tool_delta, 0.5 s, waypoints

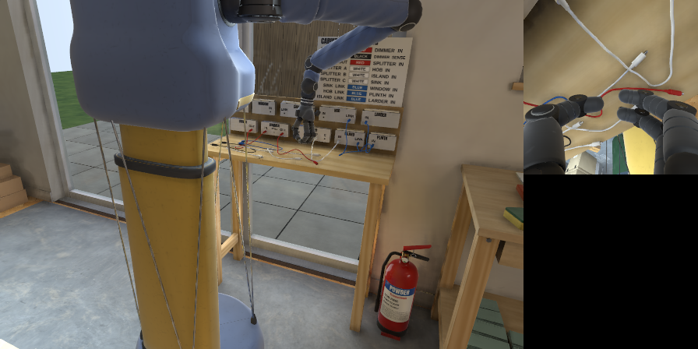R 192 463 1596, -11 99 -5, 42 0 -91, 20, tips 0 -22 159, 15 21 160, -15 21 160. Camera 1377, 1 37 93, 100 -1 0

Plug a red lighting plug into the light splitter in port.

R501554504492500427499t500500500i500500500m500500500
